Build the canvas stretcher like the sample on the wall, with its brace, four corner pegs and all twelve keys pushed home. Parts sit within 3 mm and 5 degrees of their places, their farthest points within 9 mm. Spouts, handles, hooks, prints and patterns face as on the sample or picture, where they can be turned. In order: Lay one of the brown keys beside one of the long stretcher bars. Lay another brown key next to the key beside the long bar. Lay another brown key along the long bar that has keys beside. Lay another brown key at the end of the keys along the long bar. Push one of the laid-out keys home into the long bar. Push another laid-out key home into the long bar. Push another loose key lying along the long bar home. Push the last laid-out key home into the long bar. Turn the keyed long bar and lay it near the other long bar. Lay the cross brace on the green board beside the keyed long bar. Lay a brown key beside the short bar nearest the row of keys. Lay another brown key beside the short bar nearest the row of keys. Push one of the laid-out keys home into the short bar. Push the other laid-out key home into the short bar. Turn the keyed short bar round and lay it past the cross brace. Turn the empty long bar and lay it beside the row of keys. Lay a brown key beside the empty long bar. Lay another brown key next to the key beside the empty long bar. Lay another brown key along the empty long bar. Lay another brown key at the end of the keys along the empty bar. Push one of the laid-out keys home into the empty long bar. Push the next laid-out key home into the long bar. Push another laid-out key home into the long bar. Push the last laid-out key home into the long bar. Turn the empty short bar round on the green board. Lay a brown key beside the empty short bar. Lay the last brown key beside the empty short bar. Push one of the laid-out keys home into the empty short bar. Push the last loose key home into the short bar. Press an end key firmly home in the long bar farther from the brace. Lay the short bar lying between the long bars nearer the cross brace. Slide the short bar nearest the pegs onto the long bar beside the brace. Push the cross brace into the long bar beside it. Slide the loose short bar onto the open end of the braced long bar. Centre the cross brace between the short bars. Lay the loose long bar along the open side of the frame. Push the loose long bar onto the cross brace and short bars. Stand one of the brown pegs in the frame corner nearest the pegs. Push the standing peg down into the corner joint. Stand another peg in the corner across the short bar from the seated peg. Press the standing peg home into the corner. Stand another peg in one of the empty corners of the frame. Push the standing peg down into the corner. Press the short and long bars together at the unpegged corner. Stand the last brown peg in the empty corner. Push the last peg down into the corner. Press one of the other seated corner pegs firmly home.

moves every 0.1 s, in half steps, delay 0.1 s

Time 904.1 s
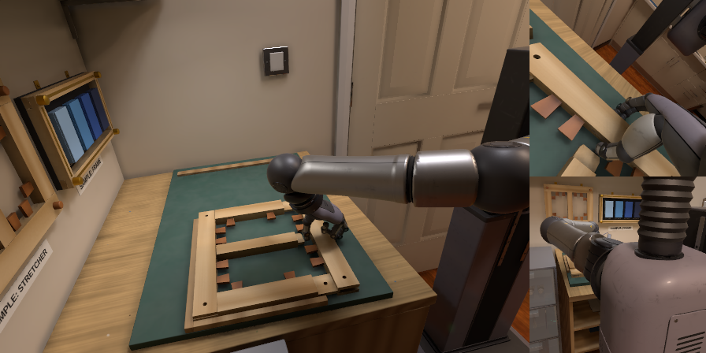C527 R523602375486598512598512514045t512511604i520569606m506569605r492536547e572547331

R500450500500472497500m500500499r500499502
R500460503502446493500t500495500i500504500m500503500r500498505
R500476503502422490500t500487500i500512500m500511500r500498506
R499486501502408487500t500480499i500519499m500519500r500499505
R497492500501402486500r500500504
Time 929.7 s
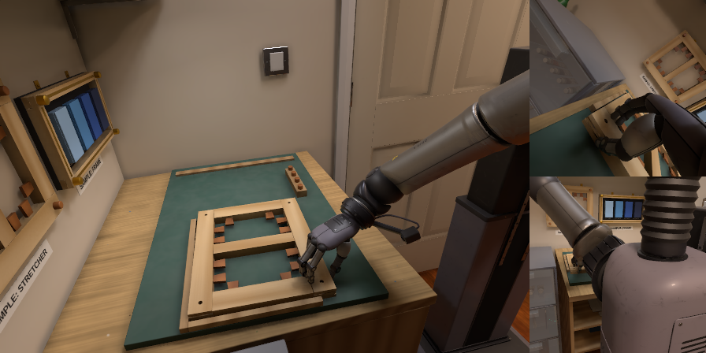C527 R517601346470594486414467460033t517515604i519561604m505560603r492534550e586516328

R494508497503508494500t499501500i500503501m500503501
R499504499503508494500t499503500i500503501m500503501
R501502499500508497500t499502500i500504501m500504501
R503500500500506500500t499496500i500510501m500508501
Rt498494500i501513501m500509501r500500502
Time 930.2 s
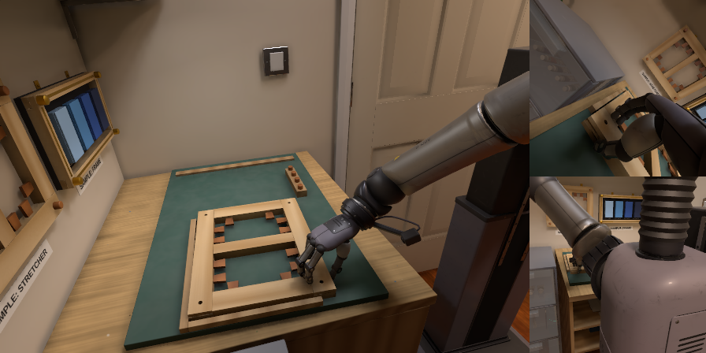C527 R517601345471595488412469464041t516511605i519564605m505565604r492534552e588515327

R503498500t497495499i501512500m500508501r500500503
R504496502500502500500t497498500i501502500m500506501r500500503
R504496502i500497500m500501501
Rt499501500i500496500m500499500
Rm500498500
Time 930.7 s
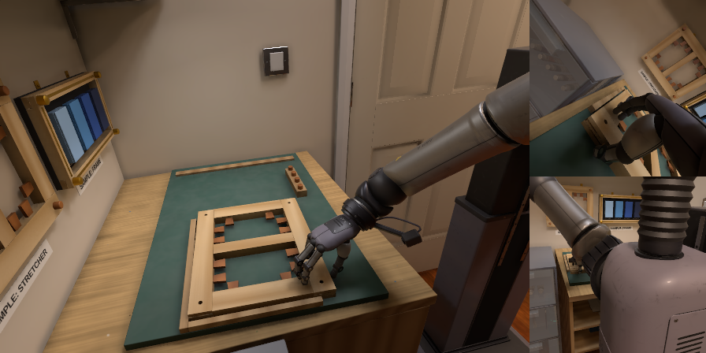C527 R517601346471595489412469465051t513507604i520571605m505571605r491534555e589515327

R504500499t500501500
R508498500
R511492501
R508482500
R506474500
R503470500
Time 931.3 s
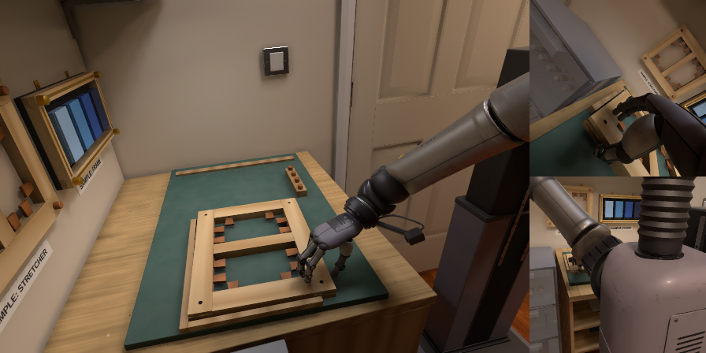C527 R518599346471595488412469465051t513508604i520571605m505571605r491534555e590513326

R501476501
R501484501
hold
hold
hold
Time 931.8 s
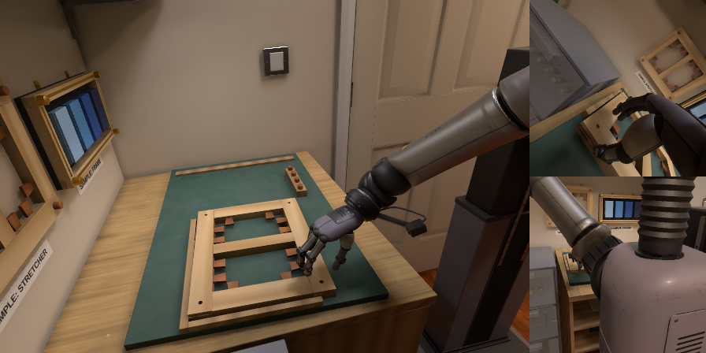C527 R518596346471595488412469465051t513508604i520571605m505571605r491534555e592511326

hold
Rt500498501i500503501m500496499
Rt500493501i498509501m499482491
Rt500487500i495514500m499471476
Rt500485498i494514498m500473464
Rt500489498m500484471
Rm500496484
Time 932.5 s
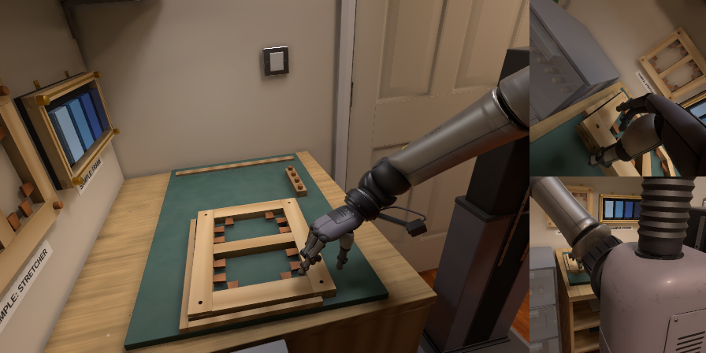C527 R518596346471595488412469465057t512494604i515587605m504539575r491534555e592511326

Rm501499493
Rm501500496
R501496501
R502488514
R501480534502502496500t500504501i499496501
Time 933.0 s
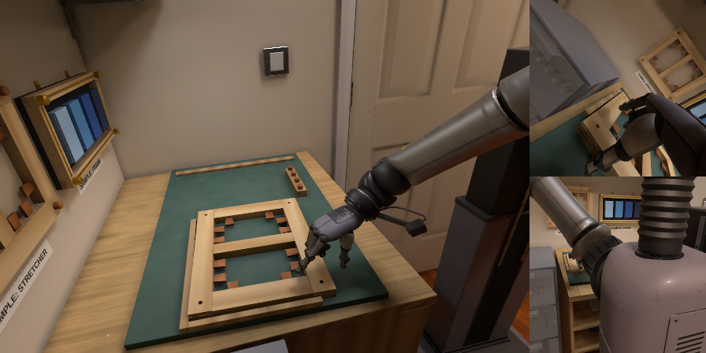C527 R518596346471595489412469465061t512490603i513589604m505537563r491534555e592511327

R502482571502506493500t500511501i499489501
R500490605503510489500t500513501i499489501
R499496630504510486500t500512500i500488500
R500500640505512485500t500511500i500488500
R500502643504512483500t500512500i500488500
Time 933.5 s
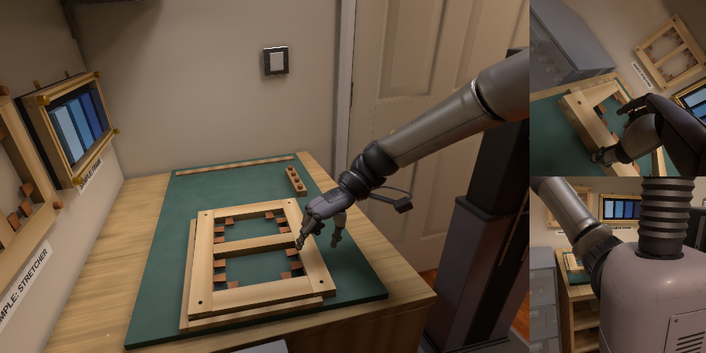C527 R518593364477597491408475469039t513504605i512574605m505537563r491534555e585512333

R501500644507512483500t500513500i500488500
R501500644507512483500t500510500i500490500e431568543
R501500644507512483500t500508500i500495500e430584545
R500502643505512485500t500502500i500497500e428608546
R500502643505512485500i500498500e431626557
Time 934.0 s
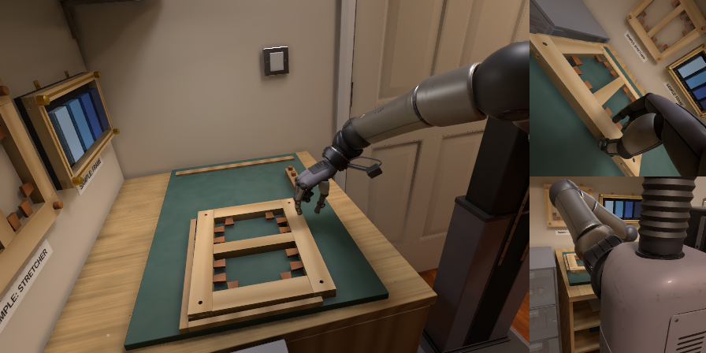C527 R518594390487599496404486475017t513519605i513559605m505537563r491534555e574522341

R500502640505512485500t500508498i501489498m500500498r500500499e438638569
R500500635505510485500t500501500i500499500m500500499r500500501e450636585
R501498615505510488500t500501500
R504498588503508492500t500498501m500500501r500500501
R506498554t500499500
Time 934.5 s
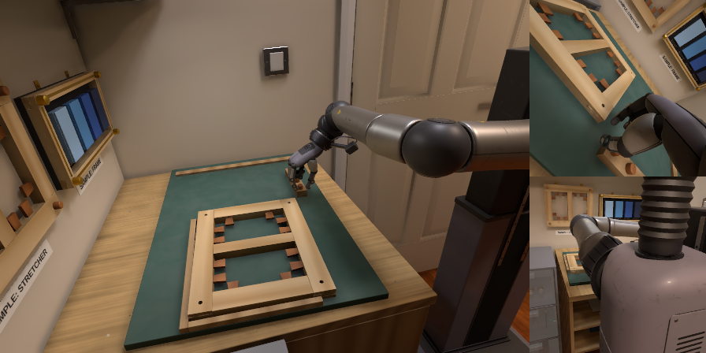C527 R517595418498600499402498482012t513522604i513556605m506537562r492534556e562547355

R504498526
hold
hold
hold
hold
hold
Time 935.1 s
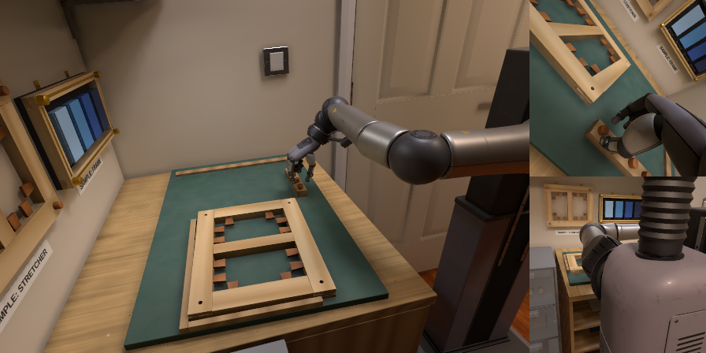C527 R518594425499600500401499485013t512521604i513557605m506537562r491534556e561553361

R499508499
R496516498
R497522497
R499522499499500499500
hold
hold
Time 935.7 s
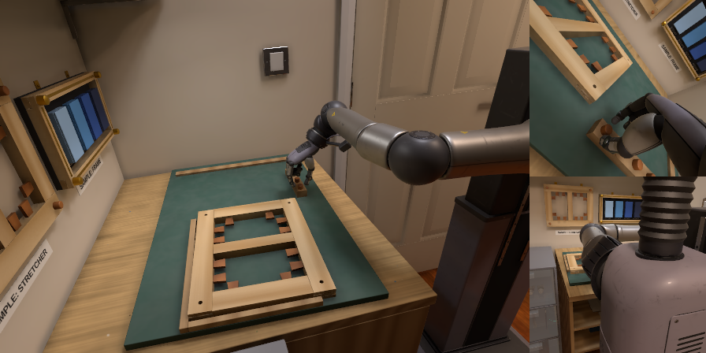C527 R517598425500600500401500485013t512521604i513557605m506537562r491534556e561553361

hold
Rt500504500i500496500
R503498497t500505500i500495500
Ri500494500
Rt500504500i501494500
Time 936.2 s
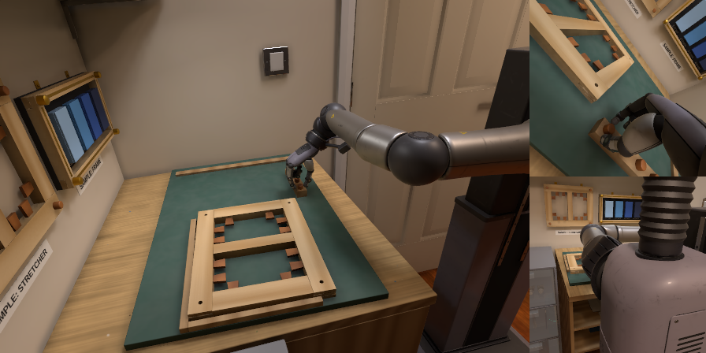C527 R517599425500600499401500485009t513524604i513554606m506537562r491534556e561553361

Rt500504500i501494500
Rt500500499i500498500
Rt501504499i501494498m500500499r500500499
Rt501508497i502490496m500500497r500500497
Rt501510497
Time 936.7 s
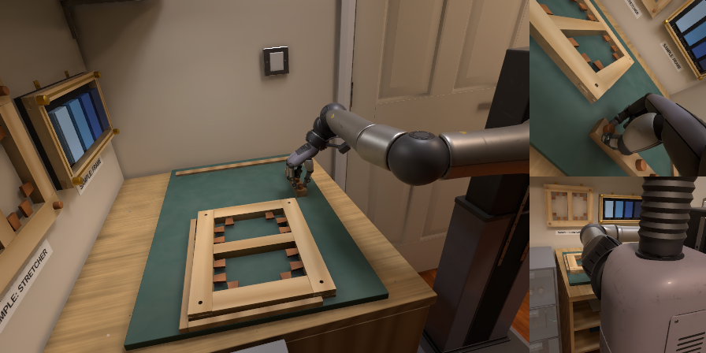C527 R517599425500600499401500485005t513526604i513550606m506537562r491534556e561553361

Ri502489496m500500497
Rm500500497r500500498
Rt501505499i501492497r500500498
Rt501506499i501491497m500500497r500500498
Rt501507499i501490497r500500498
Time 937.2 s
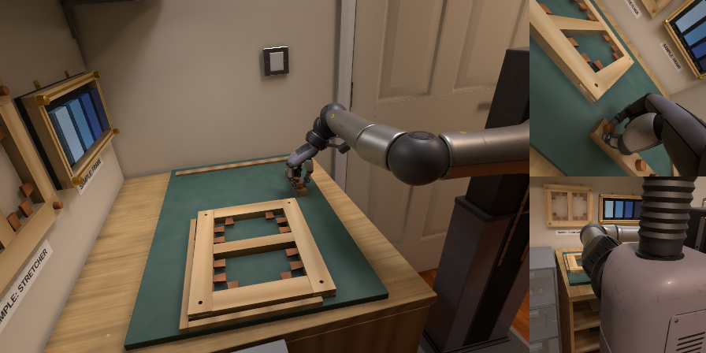C527 R517599425500600499401500485004t513527604i514550605m506537557r492534551e561553361

Ri501491497m500500498r500500498
R503492500t501506498m500500498r500501498
R503480500i501492498
R501464499t500504499i500495499r500501499
R500450494m500500501r500501500
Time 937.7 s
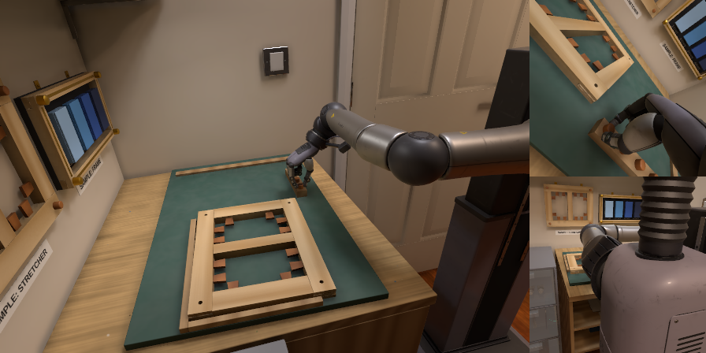C527 R517598425500600499401500485004t513527604i513549605m506537554r491535549e561553361

R490450474501500501500m500500502r500500501
R474464445e505474455
R463480420e510466437
R458492409e513472434
R463504420501500499500e514474444
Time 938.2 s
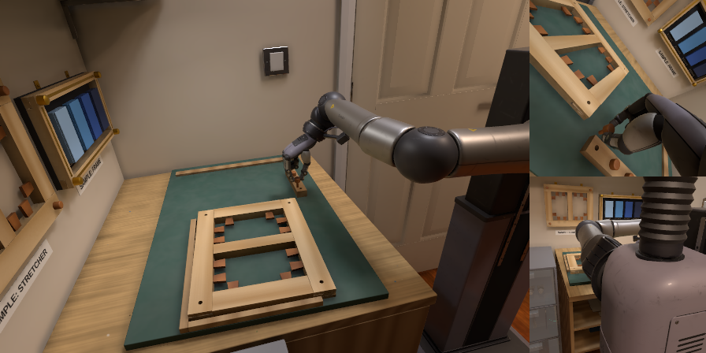C527 R513590417499600500401499485005t513526604i513550606m506537556r492535550e563548353

R477516445
R487520468
hold
hold
hold
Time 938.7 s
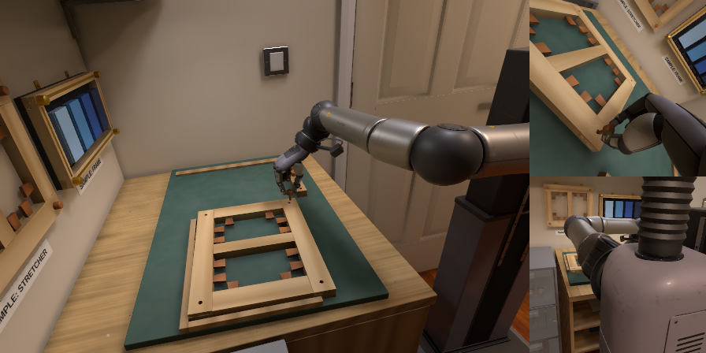C527 R508593408500600500401500485005t513526604i513550606m506537556r492535550e564546348

hold
R501502499
R500506500
R500508500
R500508500
R501508499
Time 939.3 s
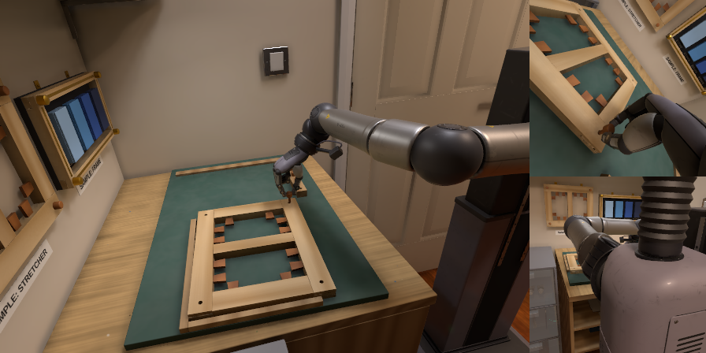C527 R508594408500600500401500485005t513526604i513550606m506537556r492535550e564546348

R501506499
R503506497
Rt502506498i501494498r500500501
Rt502507498
Ri501492497m500500499r500500499
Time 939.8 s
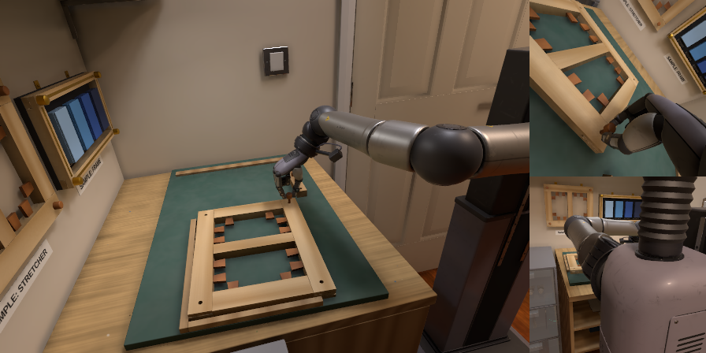C527 R508595408500600500401500485004t513527604i513549606m506537556r492535550e564546348

R503498500t501504499i501496498
Rt500504499m499500500r500500499
Rt500502500i500498500m500500501r500500501
Rt500501500i500499500
R501498499t500499500i500501500
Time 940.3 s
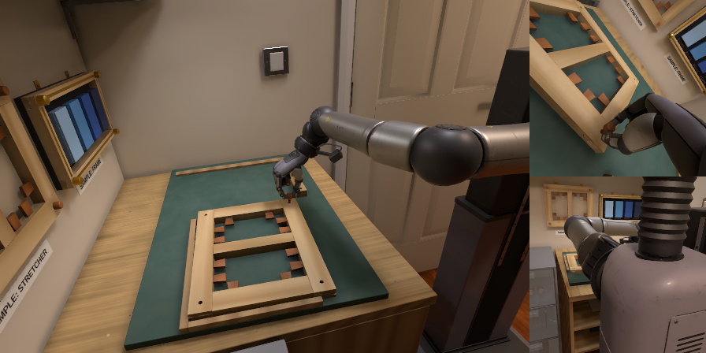C527 R508595408500600500401500485005t513527604i513550605m505537556r492535549e564546348

Rt500497500i500502500
Rt500496500i499504500
Rt500492500i499509500m500500501r500500501
Rt500495500m500499503r500499503
Rr500499504
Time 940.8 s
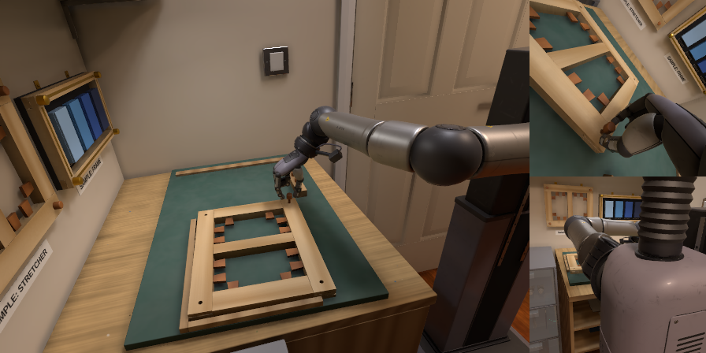C527 R508595408500600500401500485016t513519605i512558605m506537558r492535551e564546348

Rm500499503
Rr500500502
R500490497m499500502
R497478497r500500501
R486474496m500500502
R472480493m500501501
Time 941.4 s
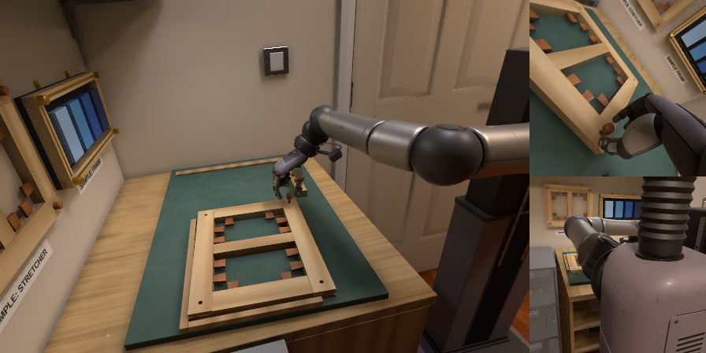C527 R507594408500600500401500485017t513519605i512560606m505536561r492534555e564546348

R469494493
R478506493
R489514497
R497518497
R499520499
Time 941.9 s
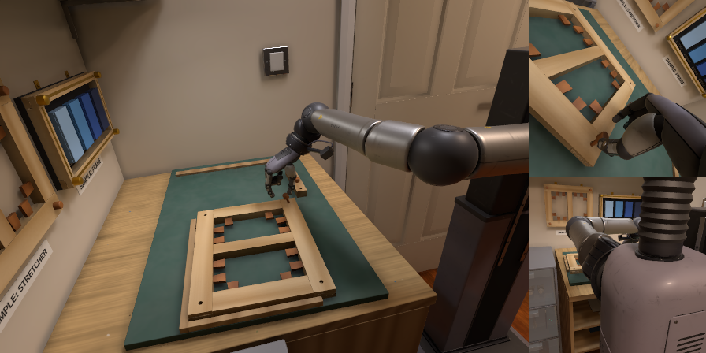C527 R503594407500600500401500485019t513517605i512560606m505537562r492534555e564547350

R499520499t499502500
R499520499
R499520499
R499514499t499503499
R500508500t499504499
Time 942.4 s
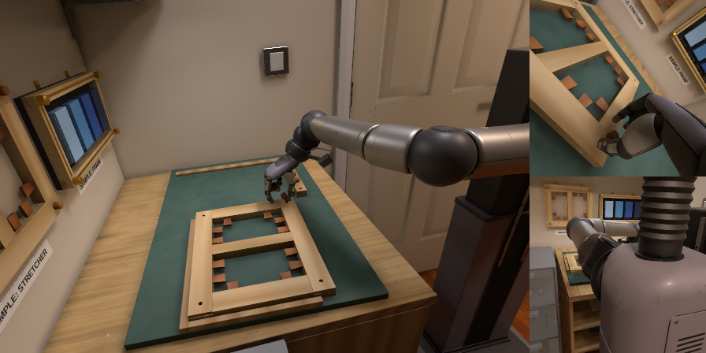C527 R502598407500600500401500485019t513517605i512560606m505537562r492534555e563548350

hold
hold
hold
Rt499505500
R501498499
